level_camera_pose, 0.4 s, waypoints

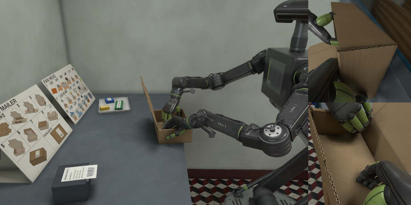R 102 583 1189, 16 99 3, -70 14 -70, 50, tips 15 14 124, 22 79 125, 4 80 125, -13 80 122, -28 82 109. L 55 566 1007, -76 64 -9, 13 1 -99, 5, tips 15 -36 123, 21 -57 124, 3 -57 125, -12 -57 121, -28 -57 109. Base. Camera 605, -1 36 93, 100 2 0
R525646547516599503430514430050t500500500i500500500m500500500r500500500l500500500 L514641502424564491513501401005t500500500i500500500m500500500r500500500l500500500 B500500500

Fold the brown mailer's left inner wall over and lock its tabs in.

R526649548520598505431517430059i500501500m500520503r500501500 L514648501425565491513501401000t501496499i500501499m501503499l501501500
